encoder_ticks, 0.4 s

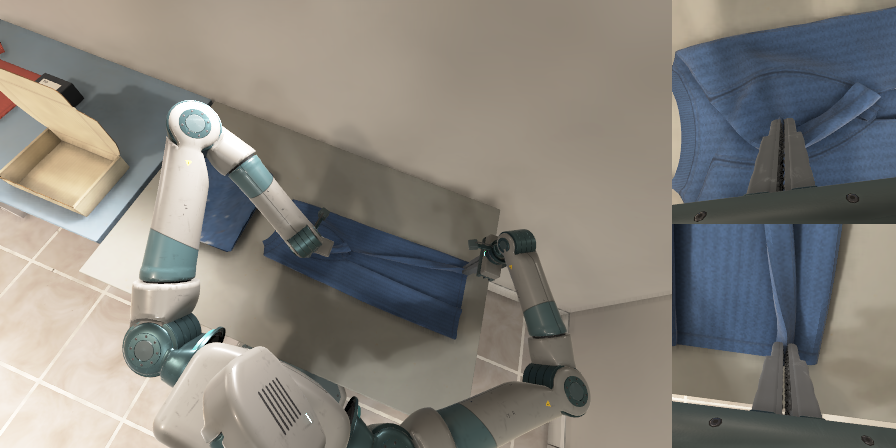R joints 79 54 -76 90 -96 95 -60, 644 -403 35, 0 0 -100, 100 7 0, 4. L joints 114 23 -121 136 -111 69 -60, 493 100 51, 37 3 -93, 6 -100 0, 3. Torso joints 575. Base. Camera 155 -26 983, 42 9 -90, 42 -90 10
2952,2661,1187,3069,951,3133,1371,4,3350,2313,668,3601,789,2835,1363,3,575,0,0,2048

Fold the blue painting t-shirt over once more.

2948,2667,1187,3077,951,3132,1380,17,3343,2310,676,3607,814,2829,1363,17,575,0,0,2048
